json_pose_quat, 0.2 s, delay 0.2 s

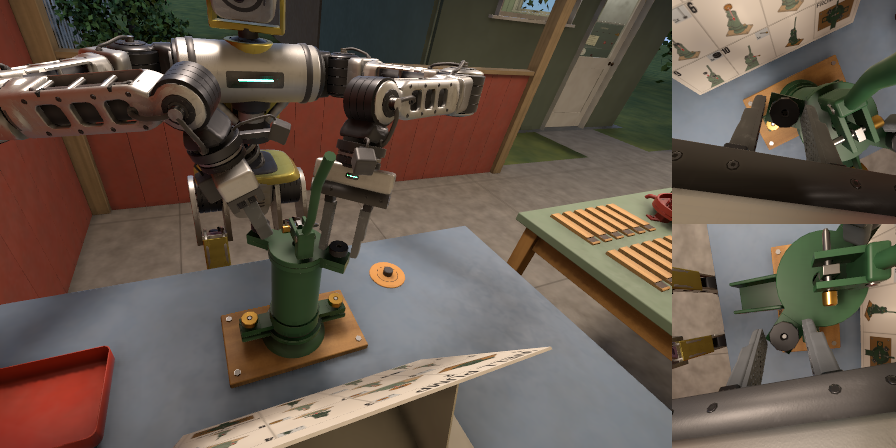R 419 -59 255, -3 37 -93, 100 10 0, 38. L 504 44 255, 29 -23 -93, -62 -78 0, 38. Base. Camera 846 -137 570, -73 36 -58, 37 92 11
{"right": {"position": [0.419, -0.059, 0.255], "rotation": [0.139, -0.660, -0.727, -0.129], "gripper": 0.038}, "left": {"position": [0.504, 0.044, 0.255], "rotation": [0.062, 0.926, -0.325, 0.180], "gripper": 0.038}, "base": [0.000, 0.000, 0.000]}

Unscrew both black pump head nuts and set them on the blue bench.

{"right": {"position": [0.418, -0.059, 0.254], "rotation": [0.078, -0.899, -0.395, -0.172]}, "left": {"position": [0.505, 0.044, 0.255], "rotation": [0.130, 0.713, -0.675, 0.138]}}
